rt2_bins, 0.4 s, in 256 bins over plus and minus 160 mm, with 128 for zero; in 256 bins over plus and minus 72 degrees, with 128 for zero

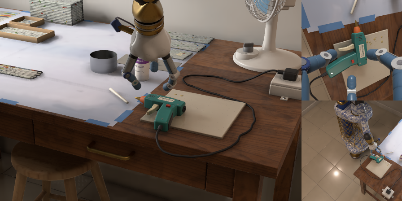R 582 -320 858, 38 11 -92, 71 -67 22, 58, tips 0 -37 147, 32 19 147, -32 19 146. Camera -370 -750 1282, 83 38 -42, 42 -91 2

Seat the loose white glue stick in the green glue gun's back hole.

0 128 128 128 128 128 128 9 128 95 128 156 144 128 100 144 128
